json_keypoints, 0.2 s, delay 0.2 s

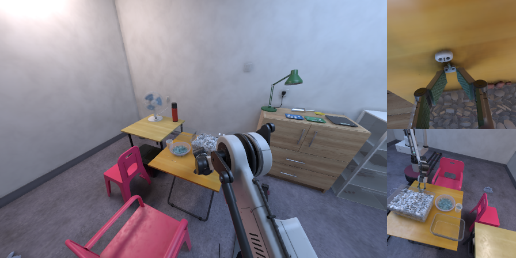R 781 458 20, 50 -1 -86, 1 100 0, 19. Base. Camera 63 237 755, 80 36 -48, 41 -91 0
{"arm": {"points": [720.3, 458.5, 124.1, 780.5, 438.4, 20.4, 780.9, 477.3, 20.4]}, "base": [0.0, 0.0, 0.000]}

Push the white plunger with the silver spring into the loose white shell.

{"arm": {"points": [714.2, 454.7, 121.8, 774.2, 437.5, 18.0, 774.6, 470.1, 17.9]}}
